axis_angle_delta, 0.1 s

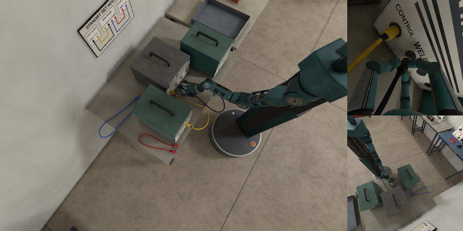R 432 -483 867, 40 -75 -52, -64 -64 43, 19, tips 0 -19 151, 12 7 149, -18 10 151. Base. Camera 729 41 2102, -11 -27 -96, -89 46 -3

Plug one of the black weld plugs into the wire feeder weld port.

position: 0.2 -0.3 0.2; rotation: -0.76 -0.65 0.00 0.7; gripper: 0.4; thumb: -0.1 1.5 -0.8; index: -0.3 -0.3 -0.2; middle: 1.6 -1.8 -1.2
base: 0.0 0.0 0.0
